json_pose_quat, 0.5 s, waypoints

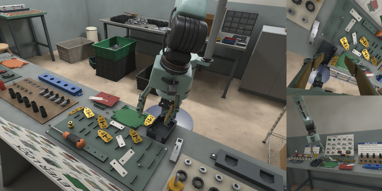R 757 198 935, -5 -22 -97, 39 -90 19, 94. Base. Camera 1242 420 1386, -72 -41 -56, -52 85 5
{"arm": {"position": [0.757, 0.198, 0.935], "rotation": [0.105, 0.974, 0.193, -0.047], "gripper": 0.094}, "base": [0.000, 0.000, 0.000]}

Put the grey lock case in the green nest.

{"arm": {"position": [0.737, 0.230, 0.925], "rotation": [0.003, 1.000, 0.000, -0.001]}}
